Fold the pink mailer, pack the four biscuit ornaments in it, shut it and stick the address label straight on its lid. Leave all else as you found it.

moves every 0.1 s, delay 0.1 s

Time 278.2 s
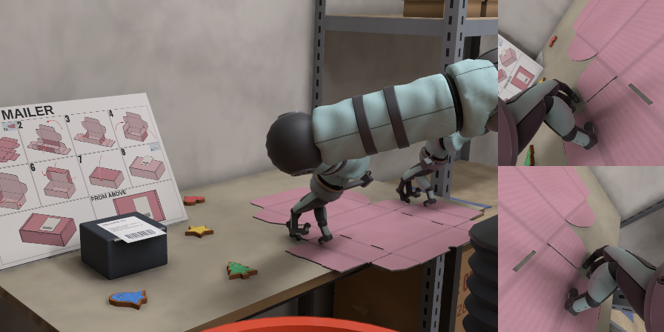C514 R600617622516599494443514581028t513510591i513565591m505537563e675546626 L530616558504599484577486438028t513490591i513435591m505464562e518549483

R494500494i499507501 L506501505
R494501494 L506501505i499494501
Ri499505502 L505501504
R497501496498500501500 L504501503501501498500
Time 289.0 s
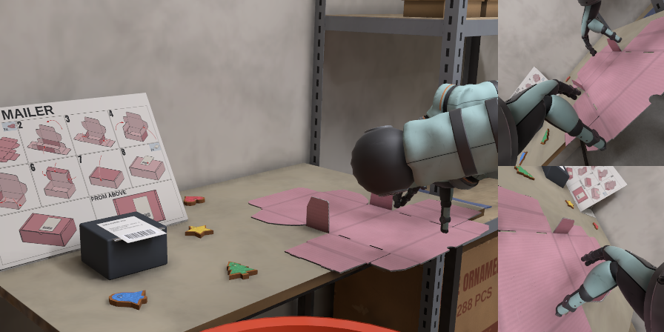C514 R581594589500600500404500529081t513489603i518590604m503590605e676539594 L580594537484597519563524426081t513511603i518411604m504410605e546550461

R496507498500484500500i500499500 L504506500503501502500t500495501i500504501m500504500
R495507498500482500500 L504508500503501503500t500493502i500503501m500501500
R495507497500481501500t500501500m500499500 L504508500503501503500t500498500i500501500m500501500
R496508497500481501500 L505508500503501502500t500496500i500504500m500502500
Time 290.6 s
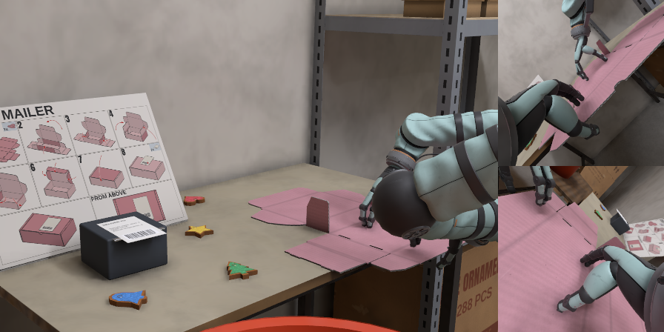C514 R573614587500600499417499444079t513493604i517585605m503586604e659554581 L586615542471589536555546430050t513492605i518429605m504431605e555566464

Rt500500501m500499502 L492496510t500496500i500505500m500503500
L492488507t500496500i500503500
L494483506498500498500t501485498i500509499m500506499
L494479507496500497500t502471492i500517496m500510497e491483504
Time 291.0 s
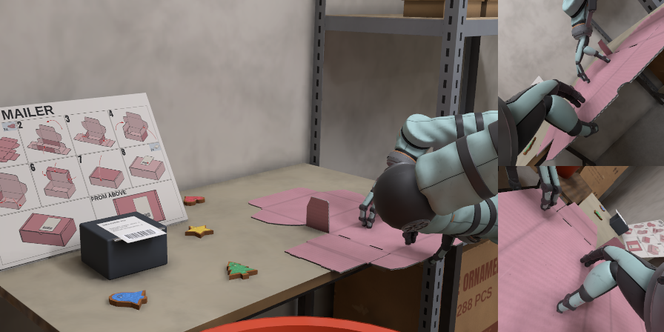C514 R573614587498600500417498445080t513493604i517585605m503585604e659555580 L583613545471589536555546431043t513490605i518434605m504434605e555564466

Rm500500502 L490476510495500496500t502468491i500517496m500510497e490477506
R503509500i501500500m501499503 L486475515493500494500t503470490i500513496m500507498e490473507
Rt500501500 L483478519491500493500t499509503i500490503m500497502e491470509
R503509500m502500503 L479482523490500492500t499516505i500488504e493470511
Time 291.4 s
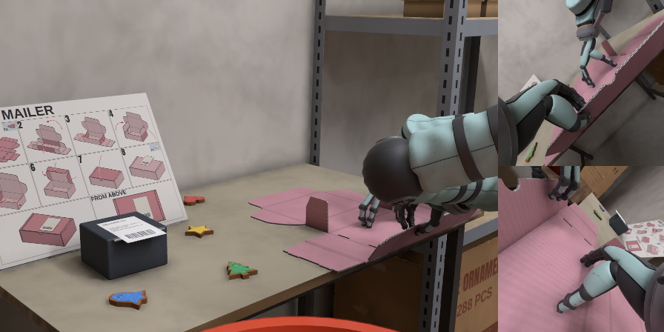C514 R573614587498600500417498445080t513493604i518585605m503586605e659555580 L579604549478594527558535427007t514467600i518452601m504445603e551555468

L477488525490500492500t499516504i500491503m500496502e496474512
Rm502499502 L476497525492500494500t499505501e499482511
Ri499500500 L476505524495500496500t499497500i500501500m500501500
Rm502498502 L480511520498500498500t499492499
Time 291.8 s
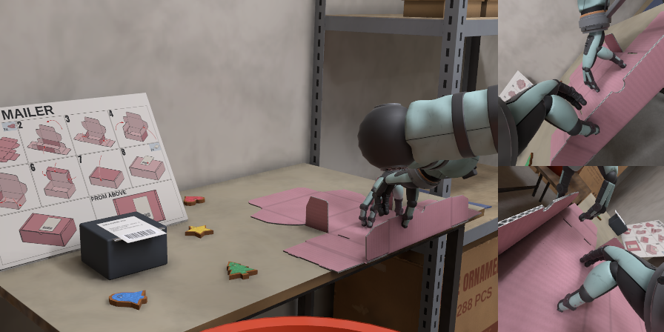C514 R573613587498600499417498445079t513494604i518585605m503586605e659555580 L570601559488598514561519423039t513492606i518441605m504440605e549545474

L485512514t499489499
L492507506t499488499
Rt499500499 Lt499487499
Lt499484498
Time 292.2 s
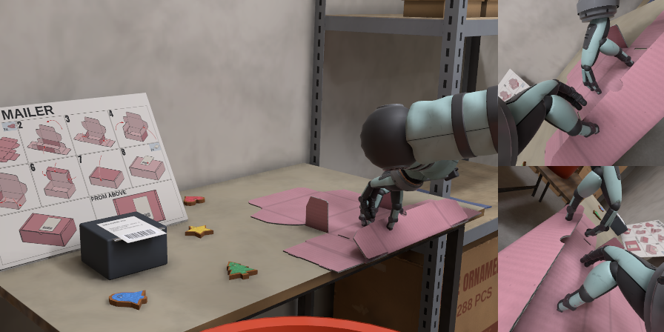C514 R573613587497600499416498445079t513494604i517585605m503586606e659555580 L566605564489599513561517423037t513490605i518441605m504441605e551546476

Rm502497501 L497501501t499483498
Rt500501500 Lt499481497
Rt500502500 Lt499480497
Rt500504501 Lt499478496
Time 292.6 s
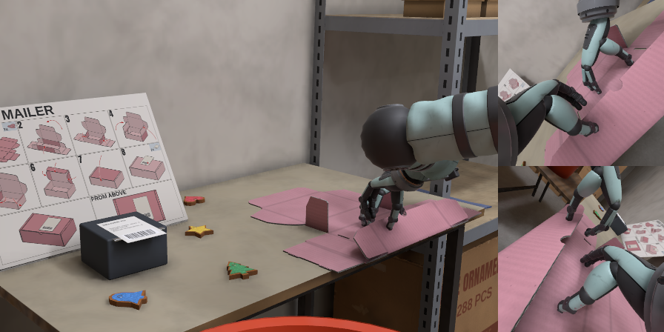C514 R573614587498600499416498445080t513493603i517585605m503586605e659555580 L566605563490599513561517423035t513489605i518441605m504441605e551546476

Rt500505501 L499495499t500487498i500503499m500501500
Rm503496502 L504485495t500489498i500504499m500502500
L506479492t500497499i500498500m500499500
Rm502496502 L505475490t500500501e494485495
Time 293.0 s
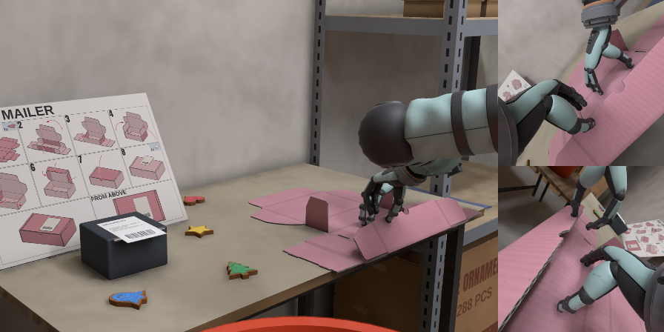C514 R573614587498600499416498445080t513493603i517585605m503587605e659555580 L567602562489599513561517423025t513480604i518444604m504442605e550544475

R504500498501502498500t499505502i500499500m502494502 L501480482501499501500t500500501e491487488
R506484498501505499500 L496491468501497501500e489494476
R507471499501510500500i500499500m500499500 L495498458501496501500t500501500e488499468
R507467498501514502500t500509501i500495501m498501499 L496498454502496502500e490499465
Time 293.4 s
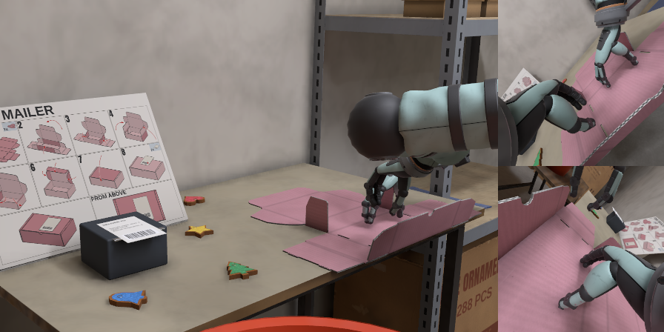C514 R574609587498600500413498450073t513497605i517584605m506582607e663554584 L566595552488598515563519425028t513480605i518440605m504440605e546540469

R508471497500516503500t501521500i500488502m498498499 L496499453502496502500e491500464
R510473498500517503500t500500499i500496500m499497499 L496499454502497502500e494499464
R513478500500517503500t500495499i500499499m500496500 L496500465501497502500
R518481500499516503500i500501499m500496500 L498499484
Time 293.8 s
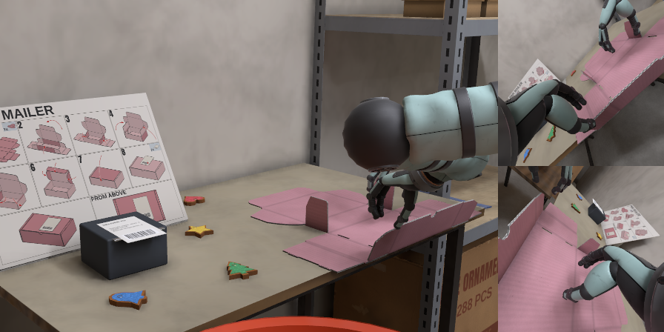C514 R578597587494600503404495474059t513507605i517577606m503581605e674546592 L564595532484597518566524429029t513482605i518440605m504440605e542540452

R523488500499516503500t500499499i500498499m500495500
R526494500500517503500t500501500i500499500m500499500e526491509
R527497499500517503500t500513500i500492500m500496500
R527499499500517503500t500501500i500498500m500498500
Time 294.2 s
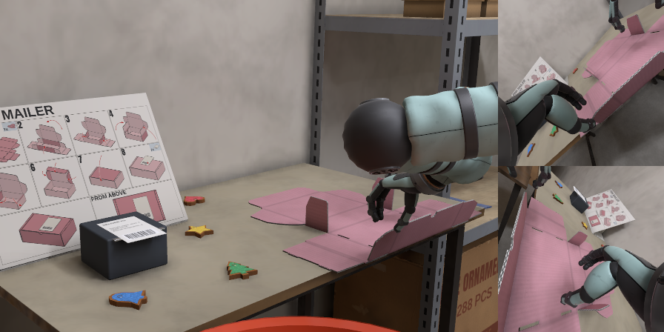C514 R588593587490599505401490499060t513504605i517576605m503577605e686540597 L563595531483597517567524430029t513482605i518440605m504440605e541539449

R527501499500517503500t500502500i500496500m500495500
R526501499500517503500t500500499i500498500m500495500
R526501499500517503500i500495500m500495500
R527501499500517502500t500503500m500495500
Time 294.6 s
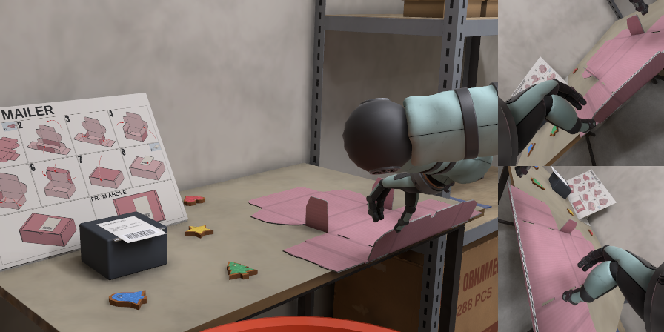C514 R599593587486599508404485525050t513508605i517570605m504572605e698543598 L563595530483597517567524430029t513482605i518440605m504440605e541539449

R527501499500517503500t500505500i500495500m500495500
R526501499500517503500t500504500i500498500m500499500
R526501500500517503500t501515498i500491499m500496499 L501499499
R526502500500517503500t500503500i500497500m500495500
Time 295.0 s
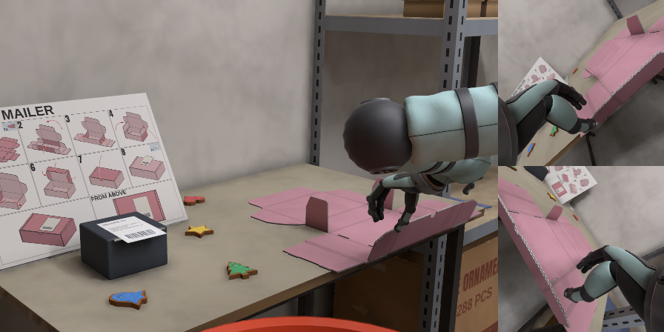C514 R610594587484598512413481546042t513512604i517566605m504567605e707547597 L563595530483597517567524430029t513482605i518440605m504440605e541539449

R526502499501517502500t500503500i500496500
R527501499501517502500m500496500
R521500499500513502500t500507499i500495499m500498499
Rt499500500i500499500m500498500
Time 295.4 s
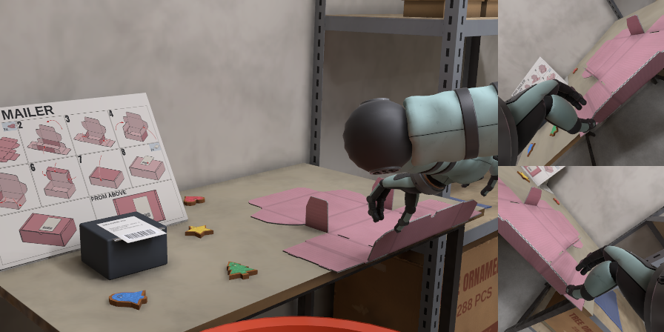C514 R622595587483597517431476568030t513518604i517560605m504562605e714552595 L564595530483597517567524430029t513482605i518440605m504440605e541539449

R502500499t500506499i500495499m500497500
Rt500497501i500502501m500499501
hold
Rm500501500
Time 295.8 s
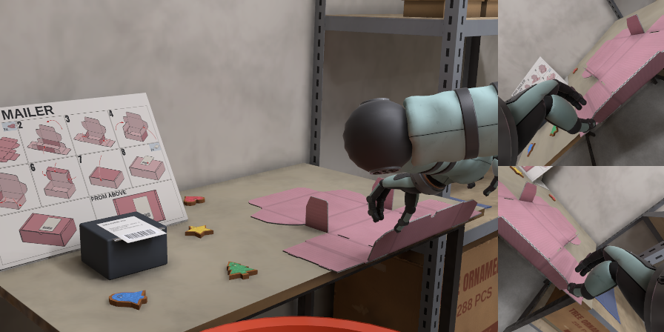C514 R624595587483597517433476570026t513521604i517558605m504560605e715553594 L563595530483597517567524430029t513482605i518440605m504440605e541539449

hold
R501499499
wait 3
Le502514494
Le506529488
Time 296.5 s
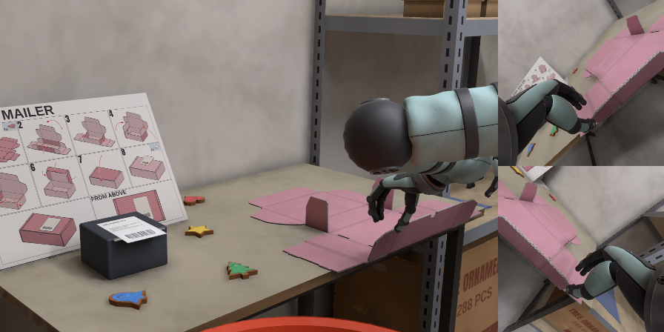C514 R624595587483597517433476570029t513518605i517560606m504560605e715553594 L563595530483597517567524430029t513482605i518440605m504440605e541539449

Le509535487
Le511537488
Re498498501 Le514538489
Le515534491
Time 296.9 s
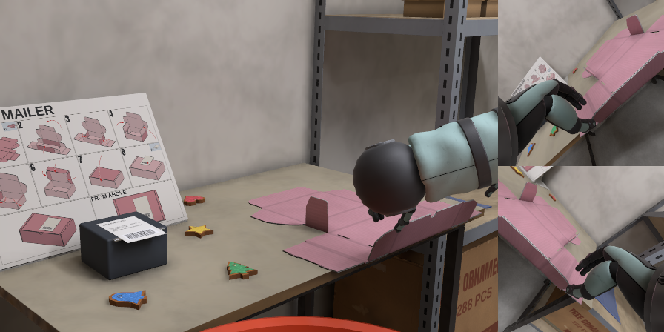C514 R624595587483597517433476570029t513518605i517560606m504560605e715553594 L564595530484597517567524430029t513482605i518440605m504440605e545554444

hold
hold
hold
R499511500500501500500t500501500i500499500m500499500 L498511501500501500500t500499500i500501500
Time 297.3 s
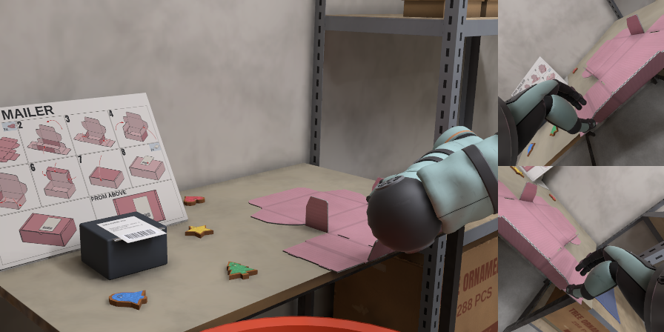C514 R624595587483597517433476570029t513518605i517560606m504560605e715552594 L563595530483597517567524430029t513482605i518440605m504440605e549562441

R497522500t500503500i500497500m500497500 L495523503t500497500i500502500m500502500
R495524502501501500500t500506499i500495499m500499500 L494525504t500495499m500501500
R495521504t500502500i500498500m500498500 L495521504t501486496i500507498m500504499
R498512503 L497511502t500497499i500501500m499500500
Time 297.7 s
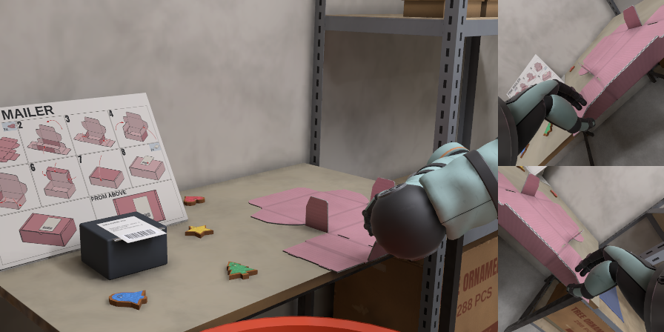C514 R622603588484597518434476571024t513521605i517558606m504559605e714557592 L562603532484597517566524429025t513479604i518442605m504441605e550565441

L500502500t501492498i500505499m500503499
Lt499507502i500497501m500500501
Rt500503500i500496500m500497500 Lt499504502i500499501m500501501
Rt500505500i500493500m500495500 Lt499501502i500502501m500503501
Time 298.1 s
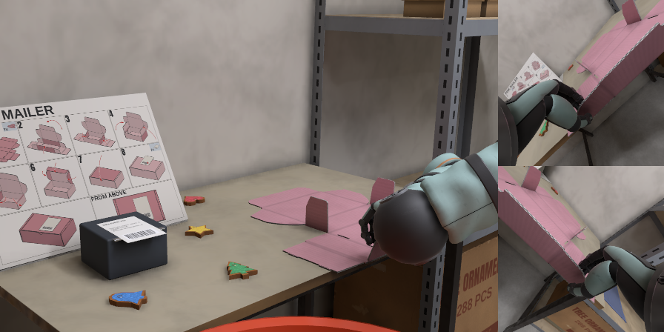C514 R622607589484597518434476571023t513521605i517557606m504557605e713559592 L561606533484597517566524429015t513472603i518446604m504444604e551566441

Rt500505500i500493500m500495500 Lm500505500
Rt500505500i500493500m500495500 Lt500495500i500505500m500505500
Rt500505500i500493500m500495500 Lt500494500i500505500m500505500
Rt500505500i500493500m500495500 Lt500495500i500505500m500505500
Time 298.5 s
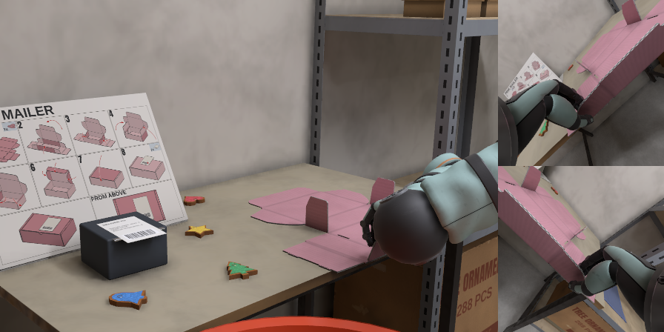C514 R621607589484597518434476571013t513526605i517551606m504553605e713559592 L561606533484597517566524429014t512474605i518447605m503447605e551566441

Rt500505500i500494499m500495500 Lt500495500i500505500m500505500
R500499499t500505500m500495500 Lt500495500i500505500m500506500
Rt500501500m500495500 Lt500495500i500506500m500506500
Rt500509497i500492498m500498499 Lt501492497i500505498m500502498
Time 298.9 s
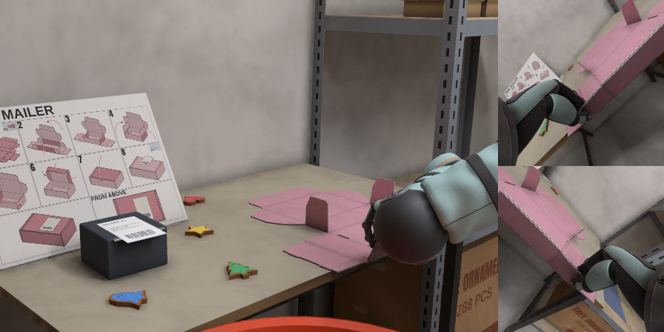C514 R621607589484597518434476571002t513531605i517544606m504546605e713559592 L561606533484597517566524429002t512468605i518453606m503453606e551566441

Rt503525488i499482492m500494496 Lt503476488i499514492m500506495
Rt505537477i497474485m501490493 Lt506464476i498522485m501511492
R500498499500499500500t506539474i497471482m501488493 L500499500500502500500t507462473i497525484m501513492
R498497501501492499500i497470481m500488493e500488505 L499497502499508502500t506463475
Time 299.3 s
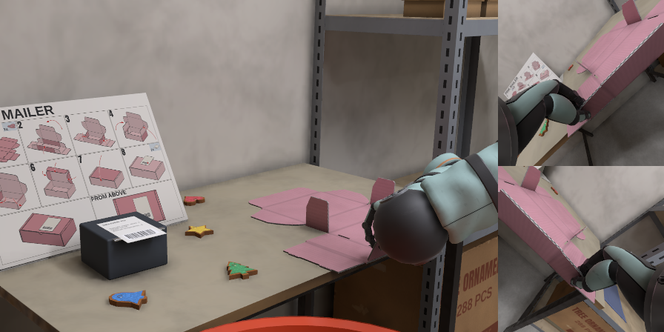C514 R621607589484597518434476571000t513533604i517543606m504544605e713559592 L561606533484597517566524429000t513465604i519455605m503455605e551566441

R496496503502486498500 L497496504498514503500t506464475m499513493
R495496503502483497500 L496496505497517503500
R495496503503482497500t507538474m502489494 L496495506497517503500
R495495504503482497500 L497495506497517503500
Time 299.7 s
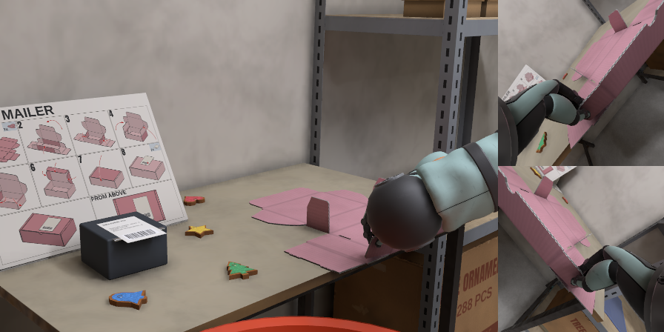C514 R620606590483597518422476557000t513534604i518543606m502543604e714553594 L559605534483597517551524418000t513464604i518455605m504455604e548560440

R494496503503483496500 L498496505497518502500
R494496502503483497500 L499496505497518502500
R495496501502482497500 L500496505498517503500
R494496500503482497500 L500496506498517503500
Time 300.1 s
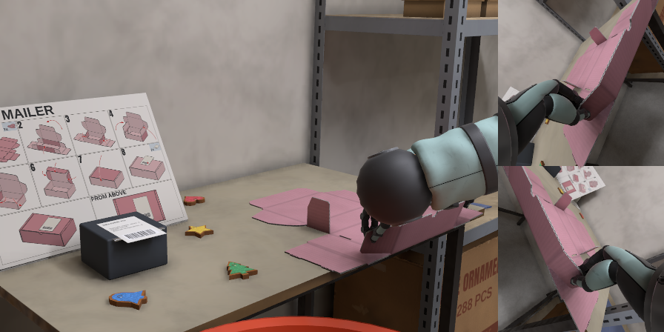C514 R617605592484597518408478533000t514534604i518543606m505543604e715545596 L558604537484597517526521406000t513464604i518455605m504455604e544552440

R494496500503483497500 L500496506497517503500e494478509
R494496500503483497500 L500496505497517503500e494477510
R494496500503483497500 L500496506497518503500
R494496499502483496500 L501496506497518503500
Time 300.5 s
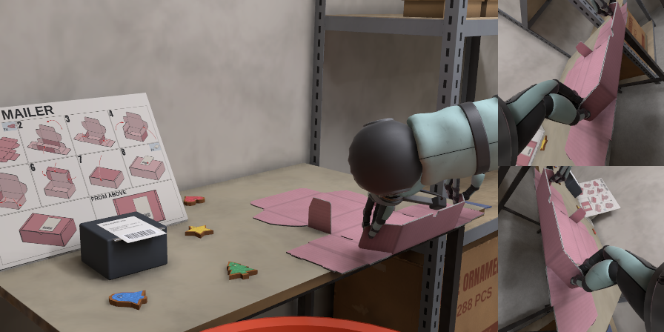C514 R614604592483597518402482506000t514534604i518543606m505543604e712538598 L558603540483597518500518402000t513464604i518455605m504455604e542543442

R494496498502482496500e480472504 L501496506497517503500
R494497498503482497500e476470503 L502497505497517503500
R494497497503483497500 L503496505497517503500
R494498495502483497500 L503496506497516503500
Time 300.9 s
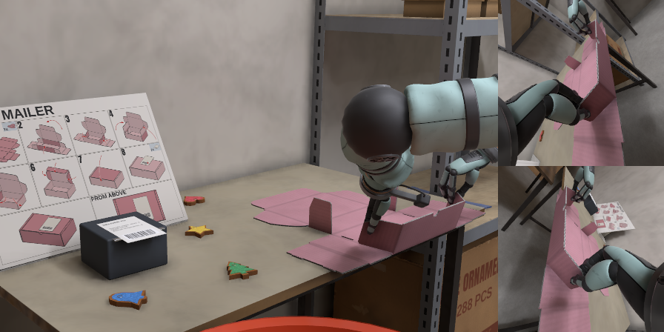C514 R611603592483597518403487479000t514534604i518543606m505543604e704527600 L558603543483597518472513405000t513464603i518455605m504455604e541534448

R493499493502484497500 L504497506497516502500
R493498495503485497500e427438477 L505497505497516503500
R495496498504484496500 L504496505497516504500
R496494498505483496500e449470474 L505497505497517503500
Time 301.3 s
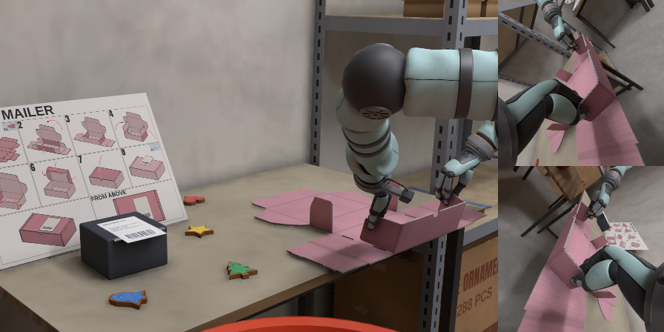C514 R607603590482597516411491455000t514534604i518543606m505543605e683507596 L559602546484597518449507414000t513464603i518455605m504455605e541522458

R495497494504482496500e470492485 L507498505497518503500
R495499494503482496500e479499490 L508498506496518503500
R496499494503483496500e481502492 L508497506496517503500
R496500494503483496500e483503493 L508499505497517503500
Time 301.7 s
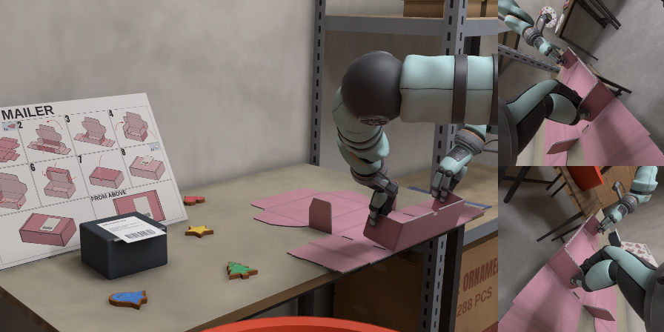C514 R605601589482597518426499433000t514534604i518543606m505543604e668499588 L561601549484597517428500430000t514464603i518455605m504455604e542527462

R495499493503483496500e483503493 L508498505498518503500
R496500492503483496500 L508499504497518503500
R496499492503483496500 L508499504497517504500
R496499491503482497500 L509499504497517504500
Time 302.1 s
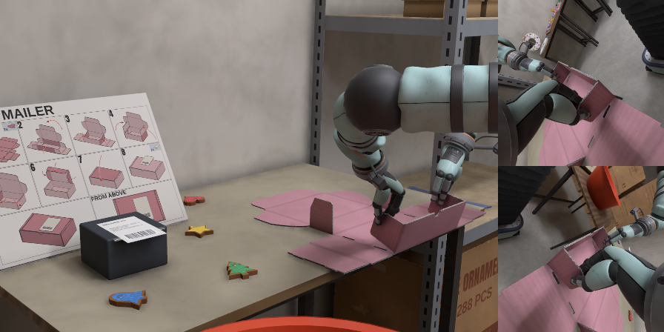C514 R602602587483597518446506416000t514534604i518543606m505543604e662499584 L565602551484597518412494452000t514464603i518455605m504455604e544531467

R497500491503482497500e488508494 L509499503497517503500
R497500491503483497500e490508495 L510499502497517503500
R497500490503483497500e490508495 L511500502497517504500
R498500488503483497500e489509495 L512500502497517504500
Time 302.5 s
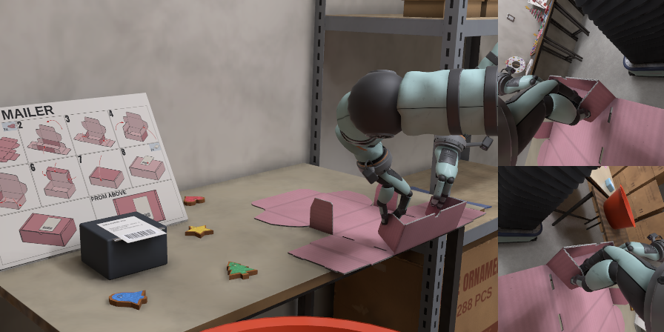C514 R601602583483597517468511406000t514534604i518543606m505543604e656501581 L568602553484597518404489474000t514464603i518455605m504455604e547533474

R499502487503483496500e489509494 L513502500497517503500
R500502487503483497500e491508495 L514501499497517503500
R501503486503483497500e493508496 L514502498497517504500
R501501490502488498500 L510501498498511503500
